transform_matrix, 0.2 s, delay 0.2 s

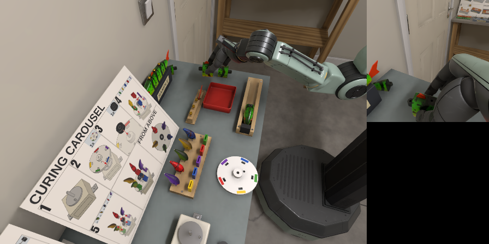R 659 40 117, 56 10 -82, 16 -99 -1, 13, tips 20 34 148, 20 78 150, 8 54 76, -13 51 68. Base. Camera 507 693 669, 24 -55 -80, -94 -32 -6
matrix: 0.815 0.159 0.558 0.659 0.123 -0.987 0.101 0.040 0.566 -0.014 -0.824 0.117; gripper: 0.013; thumb: 0.020 0.034 0.148; index: 0.020 0.078 0.150; middle: 0.008 0.054 0.076; ring: -0.013 0.051 0.068
base: 0.000 0.000 0.000

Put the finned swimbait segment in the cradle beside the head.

matrix: 0.741 0.441 0.506 0.639 0.354 -0.897 0.263 0.044 0.570 -0.016 -0.821 0.117; gripper: 0.000; thumb: 0.021 0.045 0.145; index: 0.022 0.068 0.147; ring: -0.013 0.052 0.068
